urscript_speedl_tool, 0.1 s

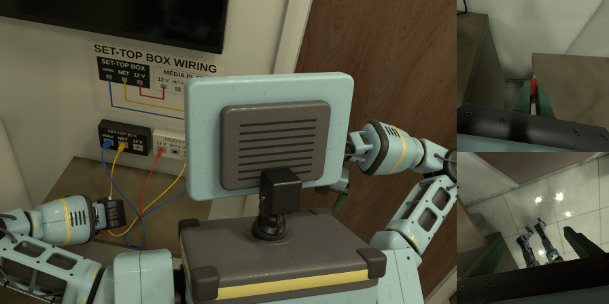R 316 766 691, 0 100 1, 97 0 -24, 110. L -356 936 684, -71 65 28, 37 0 93, 11. Base. Camera 1010, 7 66 75, 99 -11 0

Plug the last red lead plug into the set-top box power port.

speedl(in_tool([0.000, 0.000, 0.000, 0.00, 0.00, 0.00]), a=5) # right
rq_move(0) # right
speedl(in_tool([0.124, 0.132, -0.189, -0.51, 0.00, 0.38]), a=5) # left
rq_move(255) # left
set_base([0.000, 0.000, 0.00])
